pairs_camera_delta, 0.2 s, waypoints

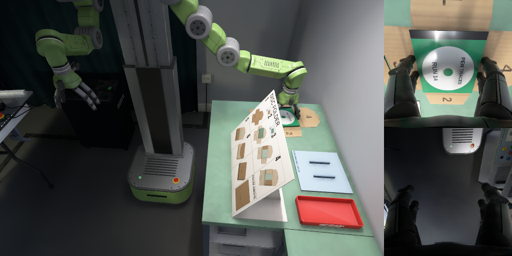R -458 -98 987, 4 71 70, 99 6 -11, 126, tips 18 -74 147, 18 74 147, -18 74 147, -18 -74 147. L 459 -63 1240, 4 71 70, 100 -4 -2, 126, tips 18 73 147, 18 -72 148, -18 -71 147, -18 72 148. Base. Camera 1677, -4 -71 -70

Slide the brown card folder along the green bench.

R: position x=+1 y=+0 z=+0 rotation rx=-0.1 ry=+0.0 rz=+0.0 | L: position x=-70 y=-26 z=+45 rotation rx=+0.5 ry=+4.8 rz=+4.8 grip=-1 thumb thumb_x=+0 thumb_y=-1 thumb_z=+1 index index_x=+0 index_y=+1 index_z=+0 middle middle_x=+0 middle_y=+1 middle_z=+0 ring ring_x=+0 ring_y=-3 ring_z=+1 | base forward=+0 left=+0 turn_left=+0.0
